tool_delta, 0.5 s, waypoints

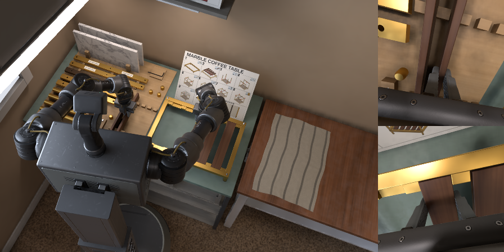R 168 1790 1043, -3 100 1, 94 3 -34, 49. L -245 1800 1076, 0 100 0, 94 0 -35, 11. Base. Camera 1849, 5 87 49, 100 -5 0

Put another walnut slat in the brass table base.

R500500501497500500513 L500500488500500500489 B500500500
